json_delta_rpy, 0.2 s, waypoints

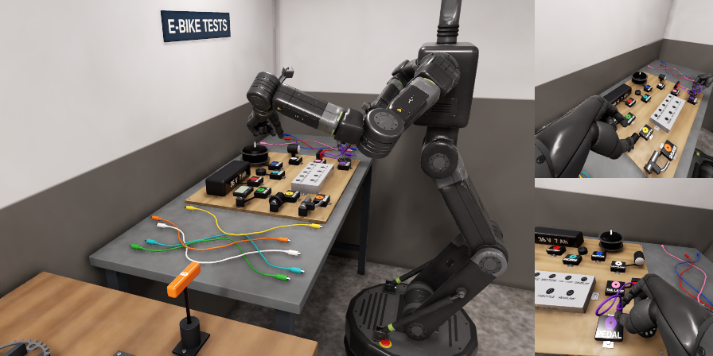R 346 -169 912, 13 48 -87, 96 -26 0, 1, tips 16 35 124, 16 58 126, 6 45 62, -10 43 56, -22 42 50. L 438 400 1112, -29 -49 -82, -87 50 1, 10, tips 15 -29 125, 15 -64 126, 6 -44 74, -10 -40 66, -21 -39 60. Base. Camera 21 1519 1421, 35 -87 -35, -93 -36 -2

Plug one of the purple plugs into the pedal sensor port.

{"right": {"position": {"x": -2.4, "y": 6.5, "z": -8.1}, "rotation": {"roll": 2.9, "pitch": -2.7, "yaw": -0.6}, "grip": 0.00, "thumb": {"thumb_x": 0.7, "thumb_y": 14.1, "thumb_z": -4.9}, "index": {"index_x": 3.0, "index_y": -15.0, "index_z": -5.8}, "middle": {"middle_x": 0.0, "middle_y": 0.1, "middle_z": 0.0}, "ring": {"ring_x": -0.5, "ring_y": -0.1, "ring_z": -0.5}, "little": {"little_x": 0.4, "little_y": -0.2, "little_z": 0.3}}, "left": {"position": {"x": 0.2, "y": 0.0, "z": -0.1}, "thumb": {"thumb_x": 0.0, "thumb_y": 0.1, "thumb_z": 0.0}, "index": {"index_x": -0.6, "index_y": -0.2, "index_z": 0.1}, "middle": {"middle_x": 0.0, "middle_y": 0.1, "middle_z": 0.0}, "little": {"little_x": 0.7, "little_y": 0.0, "little_z": -0.4}}, "base": {"forward": 0.1, "left": 0.2, "turn_left": 0.0}}
